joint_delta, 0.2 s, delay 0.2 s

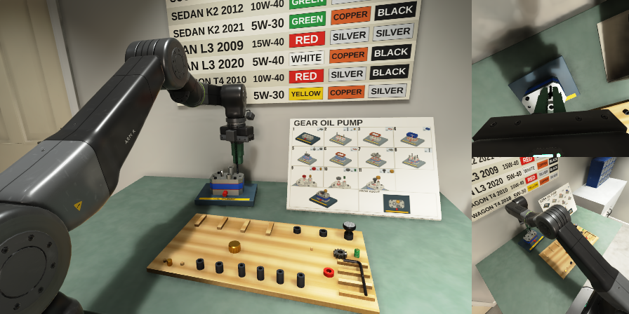R joints 1 70 27 0 84 17, 799 -79 129, -1 0 -100, -31 -95 0, 9. Torso joints 529. Base. Camera -94 -308 410, 93 25 -28, 24 -97 -5

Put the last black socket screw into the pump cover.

R500516513500470500491 B500500500
